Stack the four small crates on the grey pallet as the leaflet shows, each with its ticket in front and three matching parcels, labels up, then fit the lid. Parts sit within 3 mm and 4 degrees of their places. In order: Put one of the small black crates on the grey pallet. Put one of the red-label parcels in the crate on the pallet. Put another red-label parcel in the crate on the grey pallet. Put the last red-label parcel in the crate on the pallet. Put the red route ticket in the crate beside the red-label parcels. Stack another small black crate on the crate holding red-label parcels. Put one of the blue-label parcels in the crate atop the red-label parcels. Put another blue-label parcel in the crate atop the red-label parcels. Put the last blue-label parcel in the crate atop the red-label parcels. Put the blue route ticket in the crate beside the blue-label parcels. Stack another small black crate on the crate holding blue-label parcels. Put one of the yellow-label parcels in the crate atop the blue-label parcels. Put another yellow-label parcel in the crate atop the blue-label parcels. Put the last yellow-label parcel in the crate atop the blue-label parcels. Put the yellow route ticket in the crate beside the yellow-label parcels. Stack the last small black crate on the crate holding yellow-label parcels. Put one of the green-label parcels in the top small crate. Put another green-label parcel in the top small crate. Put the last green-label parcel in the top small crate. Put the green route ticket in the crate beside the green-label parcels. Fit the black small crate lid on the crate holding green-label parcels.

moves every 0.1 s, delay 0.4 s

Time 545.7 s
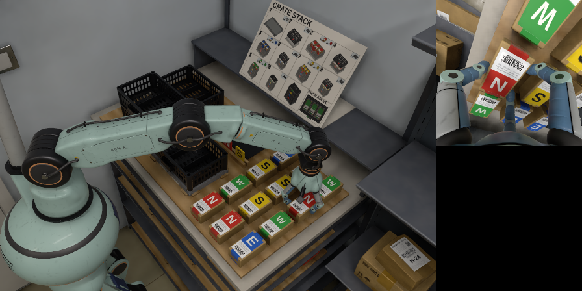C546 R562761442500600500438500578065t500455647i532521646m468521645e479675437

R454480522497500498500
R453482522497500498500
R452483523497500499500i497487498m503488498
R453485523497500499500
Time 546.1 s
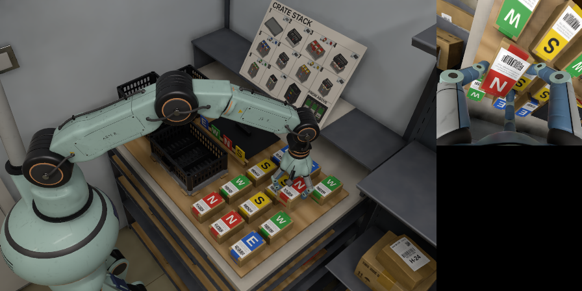C546 R552748447502600498438503578065t500454647i532521646m468521646e472656440

R453486524498500499500
R453486524498500499500
R453486524497500499500
R453486523497500499500
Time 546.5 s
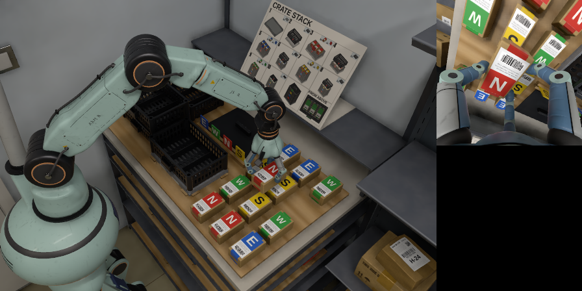C546 R531741457506600493438509578065t500454647i532520646m468520646e456635446

R453486523497500499500
R453486523497500499500
R454487523497500499500
R456492522498500499500i489492497m511492497
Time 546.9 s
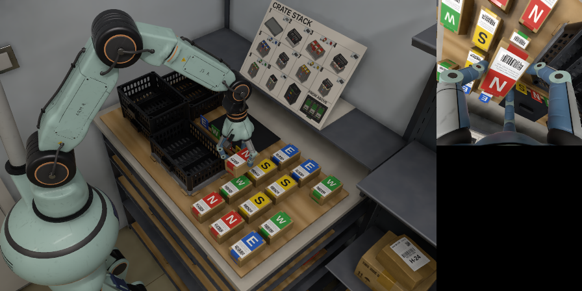C546 R511735467509599490438514578065t500453647i532520646m468520646e441622450

R462501519498500499500
R470516516
R477530512499500500500i493490497m506491498
R489539506499500500500
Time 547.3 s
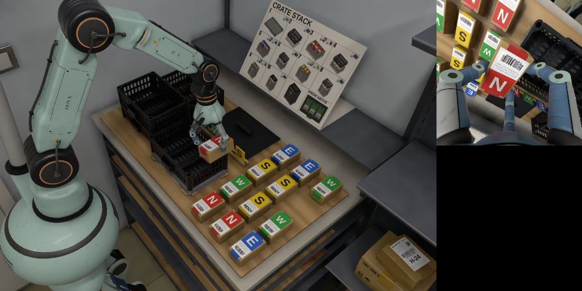C546 R491729477512598486439519577065t500453647i532520646m468520646e425614452

R496541502i496489498m504490498
R500532501
R500520500i497489498m503489498
R500510500
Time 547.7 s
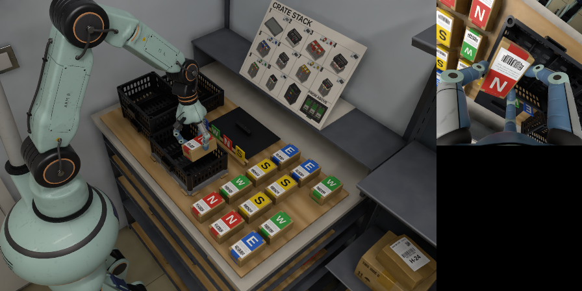C546 R478738482513598483439521576060t500454647i527521645m473521645e421613455

hold
R500500500
Ri493492497m506492498
hold
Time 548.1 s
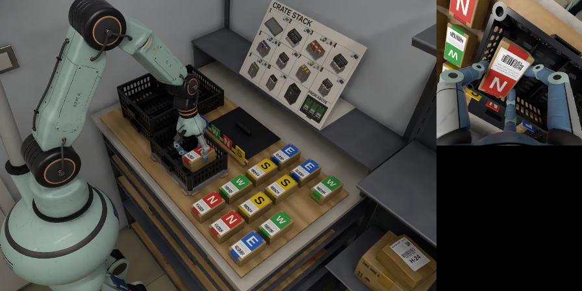C546 R478750483513598483439521576060t500454647i528520645m472521645e428619461

hold
R501504499
R501509498499500499500i495491498
R501515498
R501517500
R500514500
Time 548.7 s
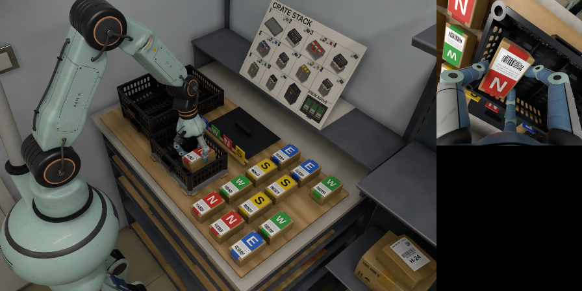C546 R478750483513598483439521576060t500454647i527521645m472521645e429619461

R500508500
hold
hold
Rt500512498i496494498m505494498
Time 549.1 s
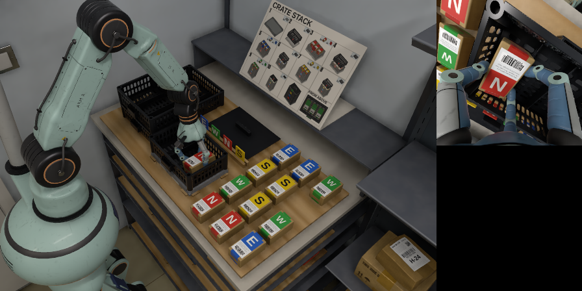C546 R479756482513598482439522576060t500454647i527521645m472521645e432622464

Rt500504500i499497500m502498500
Rt500499500i501500500m499500500
Rt500497500i503501500m497501500
Rt500495500i505502500m495502500
Ri504502500
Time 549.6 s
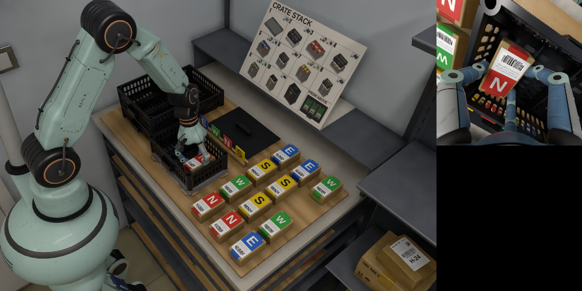C546 R479758482514598483439522576060t500454647i527521645m473521645e433623465

hold
Rt500502500i506503501m494502501
R500500500499500500500t500505500i507501501m493501501
R500497499495500497500i507500501m493500501
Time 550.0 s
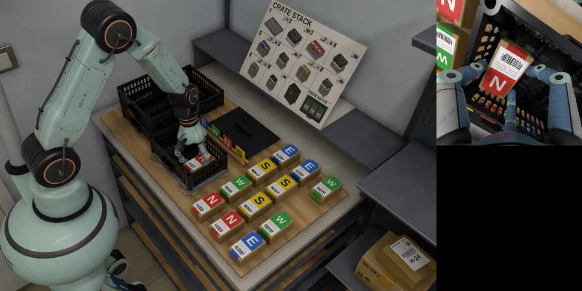C546 R479758482514598483439522576067t500450647i530523645m470523645e433623465

R501494498491500493500i505499501m495499501
R501494498490500491500
R501494498491500492500
R501491499
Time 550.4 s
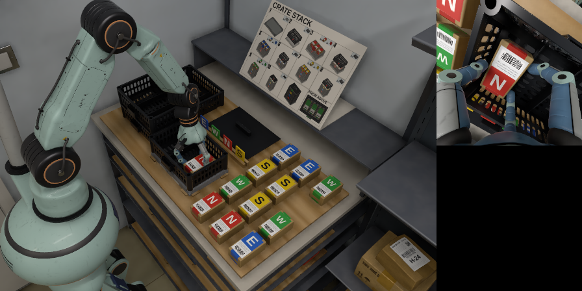C546 R479758482514597481439523576074t500451647i536525646m464524646e433623465

R501485500498500498500
R500473500
R500462498
R502460494501500501500i501500500
